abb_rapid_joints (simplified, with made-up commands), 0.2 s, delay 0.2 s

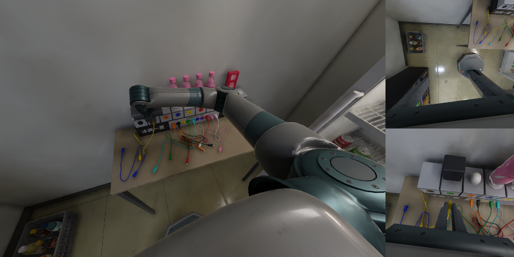R joints 70 20 -75 105 48 -101 86, 657 -56 166, 41 -8 -91, -19 -98 0, 12. L joints -3 122 21 105 -50 100 -154, 406 477 505, -12 -4 -99, 3 -100 4, 128. Torso joints 813. Base. Head -27 50. Camera 125 -32 684, 58 -29 -76, -45 -89 0
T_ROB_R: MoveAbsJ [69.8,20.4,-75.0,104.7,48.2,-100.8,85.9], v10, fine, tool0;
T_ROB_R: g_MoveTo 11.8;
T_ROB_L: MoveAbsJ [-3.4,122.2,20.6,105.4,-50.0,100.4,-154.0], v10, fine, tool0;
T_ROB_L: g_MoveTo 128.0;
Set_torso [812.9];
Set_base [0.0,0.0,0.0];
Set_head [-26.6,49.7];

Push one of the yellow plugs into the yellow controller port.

T_ROB_R: MoveAbsJ [66.0,36.5,-74.7,113.7,48.6,-94.4,80.1], v400, fine, tool0;
T_ROB_R: g_MoveTo 0.0;
T_ROB_L: MoveAbsJ [-3.4,122.2,20.6,105.3,-50.1,100.4,-154.0], v10, fine, tool0;
